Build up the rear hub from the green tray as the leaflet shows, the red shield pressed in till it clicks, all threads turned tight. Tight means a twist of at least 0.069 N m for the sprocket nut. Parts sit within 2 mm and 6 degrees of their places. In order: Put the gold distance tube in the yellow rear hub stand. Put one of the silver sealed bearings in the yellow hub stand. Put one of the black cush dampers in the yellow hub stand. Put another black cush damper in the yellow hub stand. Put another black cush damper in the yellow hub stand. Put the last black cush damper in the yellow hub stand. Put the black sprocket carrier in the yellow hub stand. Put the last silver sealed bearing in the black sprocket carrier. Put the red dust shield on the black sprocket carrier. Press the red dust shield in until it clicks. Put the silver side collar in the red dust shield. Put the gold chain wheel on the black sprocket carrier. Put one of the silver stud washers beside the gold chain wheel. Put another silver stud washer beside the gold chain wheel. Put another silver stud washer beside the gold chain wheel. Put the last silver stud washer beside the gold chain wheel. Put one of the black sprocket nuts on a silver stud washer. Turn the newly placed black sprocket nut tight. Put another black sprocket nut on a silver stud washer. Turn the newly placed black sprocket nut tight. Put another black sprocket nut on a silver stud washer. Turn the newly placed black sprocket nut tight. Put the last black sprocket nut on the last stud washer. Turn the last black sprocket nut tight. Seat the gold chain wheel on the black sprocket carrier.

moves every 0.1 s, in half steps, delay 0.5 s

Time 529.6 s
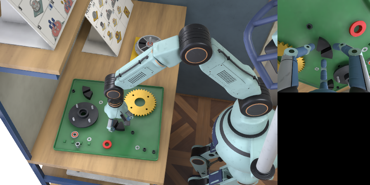C554 R481808431500600500400500496057t500464646i532518647m468518646e548689433

Ri496497500m504498500
Rt500505500i496497500m504498500
Rt500505500i496497500m504498500
Ri496498500m504498500
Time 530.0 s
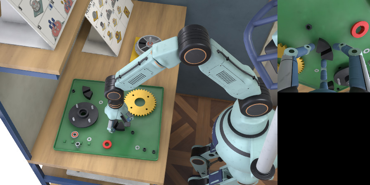C554 R481809431500600500400500496057t500464646i532518647m468518646e547690433

Rt500505500i495498500m504498500
Rt500502499i498499499m502498499
Rt500503498i496497498m504497498
hold
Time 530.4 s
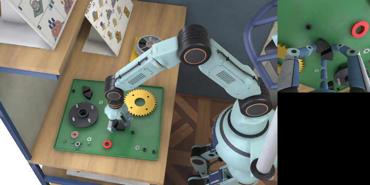C554 R481809431500600500400500496046t500470647i527515647m473516646e547690433

Rt500503499
Ri497498499m503498499
hold
R501496501500502500500
R504482510500510500500
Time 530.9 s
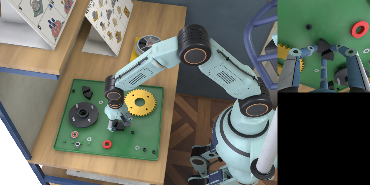C554 R481809431500600500400500496041t500472646i525514647m475515647e547690433

R507462526500520500500
R517432552500536500500
R525406577500554500500
R534398598500568500500
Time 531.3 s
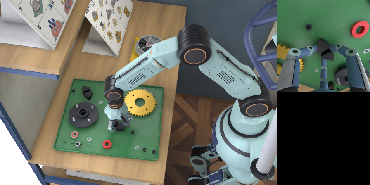C554 R481810431500600500400500496040t500472646i525514646m475515646e547690433

R540404614501578499500
R541428624501582499500
R541460624501582499500
R541484624501584499500m502497499
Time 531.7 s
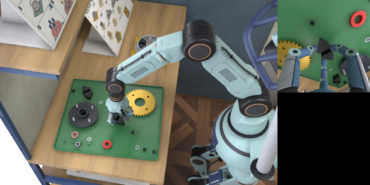C554 R483801437500600500401500512040t500472646i525514646m475515646e552685435

R539496623501582499500
R541500624501582499500
R541502624501582499500
R541502622501580499500
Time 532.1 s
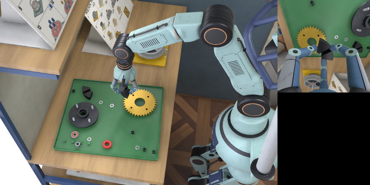C554 R490781461499600499423500563040t500472646i524514646m475515646e565677443

R541500624501580499500
R541500622501580499500
R541502624501582499500
R539502620503580500500
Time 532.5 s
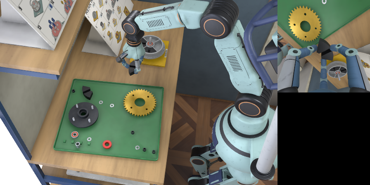C554 R499779489500600499476501597040t500472646i524514646m475514646e567677452

R539500620503580500500
R535500603501572499500
R530504585501562499500
R519516558501544499500
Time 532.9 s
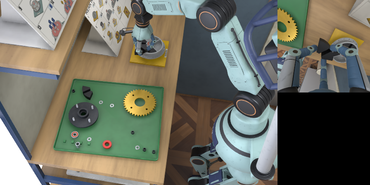C554 R508779517500600499537501593040t500472646i524513646m475514646e567682464

R511532533501526499500
R503550516503512500500
R501562504
R500550500
